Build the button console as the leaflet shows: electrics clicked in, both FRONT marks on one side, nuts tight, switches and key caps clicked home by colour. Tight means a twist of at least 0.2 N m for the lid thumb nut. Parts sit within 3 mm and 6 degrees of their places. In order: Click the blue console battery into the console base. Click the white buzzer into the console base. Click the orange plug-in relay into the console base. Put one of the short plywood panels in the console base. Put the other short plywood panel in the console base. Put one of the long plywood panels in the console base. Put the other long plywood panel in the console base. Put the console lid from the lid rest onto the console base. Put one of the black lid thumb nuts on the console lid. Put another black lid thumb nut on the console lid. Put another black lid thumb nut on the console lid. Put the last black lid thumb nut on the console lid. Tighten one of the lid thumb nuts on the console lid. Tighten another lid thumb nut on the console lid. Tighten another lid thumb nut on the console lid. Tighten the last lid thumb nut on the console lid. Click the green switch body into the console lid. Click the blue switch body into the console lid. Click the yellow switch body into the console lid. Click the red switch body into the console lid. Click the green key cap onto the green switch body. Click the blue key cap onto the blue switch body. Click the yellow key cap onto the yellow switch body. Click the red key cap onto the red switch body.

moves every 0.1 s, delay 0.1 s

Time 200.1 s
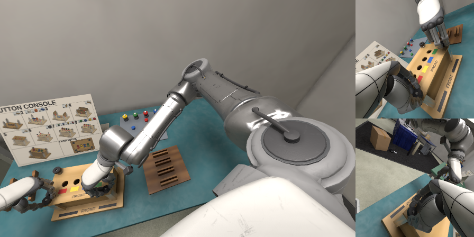C547 R432643294500600500416500446017t516533634i526567635m505565635r489544566e519570362 L382643285499600500464500407017t516468634i526434635m507435635r489457566e367598175 E462547

Rt503531488i497485495m501487494r500501497 Lt502475491i497514495m499510496r500499497
Rt502529489i497486495m501488495r500501497 Lt503473490r500499497
Rt502528489m500489495r500501498 Lt503472490i497515495m499511495
Rt502527490i497487495 Lt503473490m500511495r500499498
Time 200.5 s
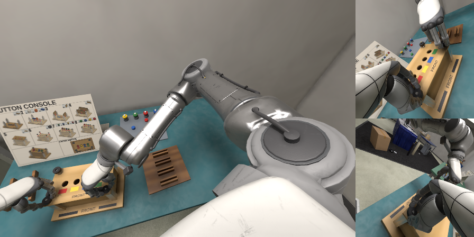C547 R432643294500600500416500446018t516532634i526566635m507566635r489545562e519570362 L382643285499600500464500407018t516468634i526433635m506435635r489455562e367598175 E462547

Rt502526491m499489495r500502499 L501499500t502473490
Rt502525491i498488495m500490495 Lt502473490r500499499
Rt501525491 Lt502474491r500499499
Rt501525491i498488496 Lt502474491
Rt502528490i497486496m500488495 Lt502474491m500510496
R501499499500508500500t502530488i497485495m500487494 L501499500500508500500t502474491
R502500499500523500500t502530488 L501499500500523500500t502474491i497514495e489487514
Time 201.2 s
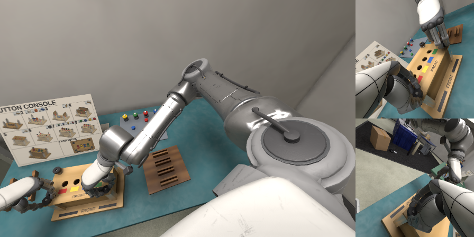C547 R432643294500600500415500447018t516532634i525567635m507566635r489547560e519572362 L382643285499600500463500407018t516468634i526434636m507434635r489454560e366597176 E462547

R502500499500534500500t502530488 L502499500500534500500t502475491
R502500500500539500500t502529489i498486495 L502499499499539500500t502475491i497515495m499509496
R501499500500540500500t502528489i497487495 L502499498499539499500t502478493i498514495m499506497
R501499500501540500500t502528489m498486494 L503499498499539499500t502476492i498517494
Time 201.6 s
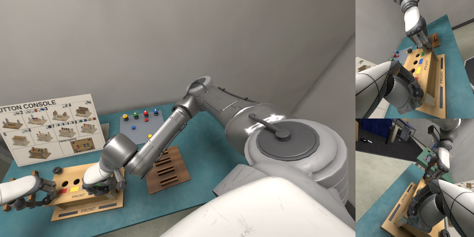C547 R432643294500600499400500492018t516532634i527566635m508567635r489547560e523591355 L382643285499600500424499435017t516467634i526431636m506437634r489454560e361590185 E462547

R501499500502532501500t502528490i497489496e489529481 L503498498499531500500t502476492i497518494
R501499501501517501500t502528490i498491497 L503498498499516500500t501477492i497521493m501505498
Rt502529489m499485493 L502498498499505500500t501478492i497521493m501503499
Rt502529489 Lt501479493i497520494
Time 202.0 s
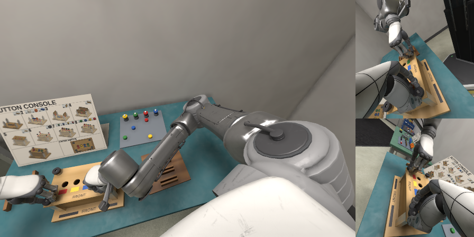C547 R432643294499600499403500526018t515532634i526563634m507568635r489547560e521599350 L382643285500600501407500464015t516465634i526430636m506439633r489454560e360589193 E462547

R501499501t502529489 Lt501480493i497518494m500501499
Rt502528490 Lt501481494i497517495
Rt501515496i499496499m499492497 Lt500490498i499509498m500501500
Rt500501500i500500501m500499500 Lt500499500i500501500m500501500
Rt500499500i500501500m500501500 L502498498t500501500i500500499m501500500
Li500500499m500499499
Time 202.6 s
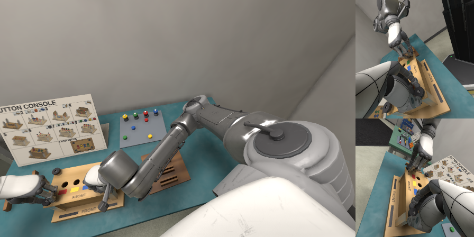C547 R432643294499600499404500526021t515530634i526565635m508568636r489547560e520599350 L382643285500600500406500465017t516467634i526429637m507439634r489454560e360589193 E462547

R502499500t500500499i500501499m500501499 Lt500500499i500499499
Rm500502500 Lt500500499i500499500m500498499
R501494499t500497500i500505500m500505500 L501494498t499504499i500495500m500494500r500500501
R501488500t499493500i500512500m500508500r500498505 L501487498t499509500i500494500m500486501r500502505
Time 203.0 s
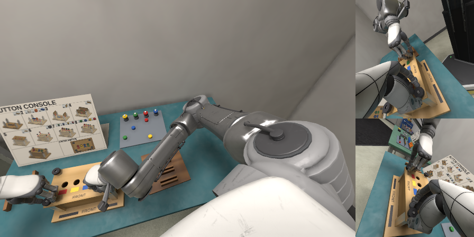C547 R432643294500600499404500527023t515529634i526566635m508570635r489547560e520599350 L382643285500600500406500465019t516468634i526428636m507437634r489454560e360589193 E462547

R500481505501501500500t499491500i499514500m499510500 L500480505500495500500t498512500i499493499m500482501r500503507
R499477515501502499500t499494500m499507500r500499506 L498477517500488500500i499495499m500487501r500503507
R496480528500503500500t500498500r500499506 L496481530500481500500t499503501m500495501r500501506
R493490541500505500500i500501501r500499505 L494490540500474500500
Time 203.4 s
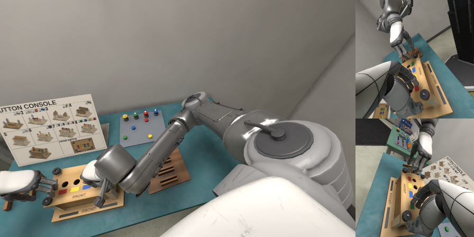C547 R431636297500600500404500528043t514521634i525580635m507580635r489545565e519595352 L382636288500600500409500458043t514479633i526420635m507420635r489457567e358586194 E462547

R492499547500506500500r500499504e516483512 L494498543500472501500r500499503
R493503544500505500500 L494503542500473501500
R494506534500504501500 L495508535501478501500r500500501
R497510522 L496511524502484501500
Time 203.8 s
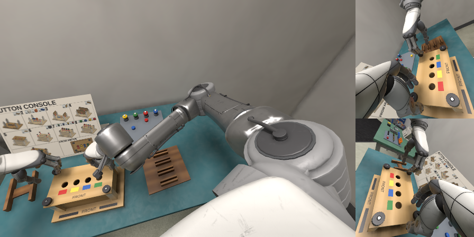C547 R428635314501600500406501535044t514521634i525581636m507581635r489544571e525588357 L379634305500600498431499428044t514479634i525419635m507419635r489456571e360589202 E462547

R499510512 L498510512501491501500
R500505504500501500500 L500505504
L501501501
R501499499
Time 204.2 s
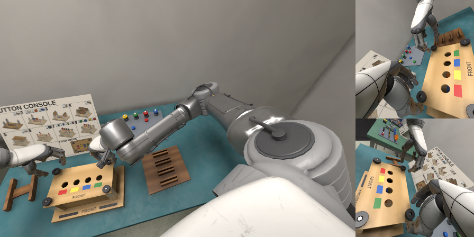C547 R426639321500600499407500537044t514521634i525581636m507581635r489544571e528589357 L377638312500600499443499418044t514479635i525419635m507419635r489457572e362592206 E462547

L501499499501500500500
hold
hold
hold
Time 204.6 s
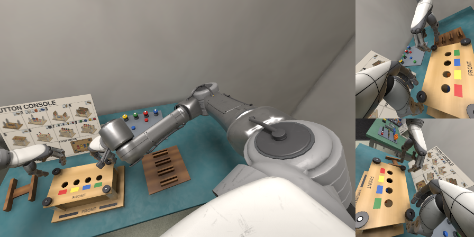C547 R426638321500600499407500537044t514521634i525581636m507581635r489544571e528589357 L377638312500600500443500418044t514479635i525419635m507419635r489457572e362593206 E462547

hold
R500499499
hold
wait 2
R502507501 L501508497
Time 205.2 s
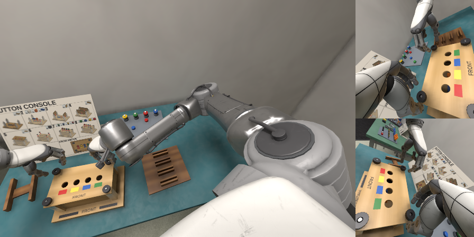C547 R426638321500600499407500537044t514521634i525581636m507581635r489544571e527589357 L377638312500600500443500418044t514479635i525419635m507419635r489457572e362593206 E462547

R502514502 L501515494
R502512501 L501512495
R502504498 L503503498
R505499489501500501500 L513499501
